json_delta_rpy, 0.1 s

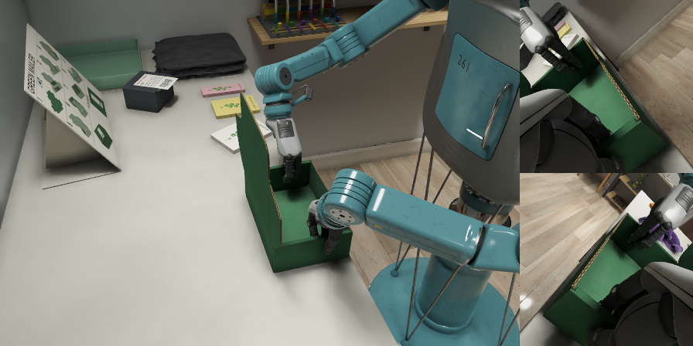R 469 -127 50, 0 -5 -100, 5 100 -5, 4, tips 16 38 124, 24 56 125, 5 58 125. L 465 108 49, -1 9 -100, -7 99 9, 4, tips 15 -38 124, 21 -55 125, 3 -57 125. Base. Camera 735 675 722, -19 -76 -62, -97 25 -1

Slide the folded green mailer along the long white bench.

{"right": {"position": {"x": 14.3, "y": -1.9, "z": 0.0}, "rotation": {"roll": -0.1, "pitch": 0.5, "yaw": -0.6}, "grip": 0.00}, "left": {"position": {"x": 14.7, "y": -3.2, "z": 0.0}, "grip": 0.00}}
